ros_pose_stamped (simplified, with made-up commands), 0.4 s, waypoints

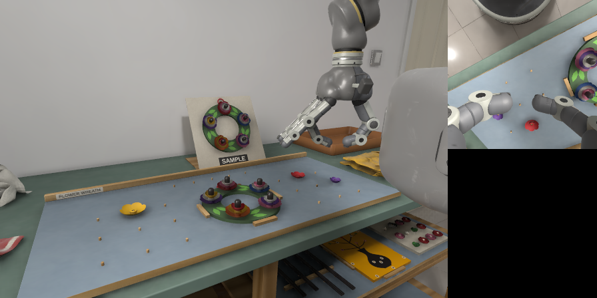R 398 -217 173, 0 0 -100, 64 77 0, 23, tips 0 -24 158, 30 124 157, 0 22 160, -30 122 159. Base. Camera 79 352 327, 77 -58 -27, -60 -80 0
pose: {position: {x: 0.3977, y: -0.2175, z: 0.1730}, orientation: {x: -0.342, y: -0.940, z: -0.001, w: 0.000}}
gripper: {position: 0.0233}
thumb: {thumb_x: 0.0000, thumb_y: -0.0243, thumb_z: 0.1577}
index: {index_x: 0.0303, index_y: 0.1242, index_z: 0.1573}
middle: {middle_x: 0.0000, middle_y: 0.0223, middle_z: 0.1604}
ring: {ring_x: -0.0303, ring_y: 0.1222, ring_z: 0.1592}
base: {forward: 0.0000, left: 0.0000, turn_left: 0.000}

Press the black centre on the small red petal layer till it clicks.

finished: true
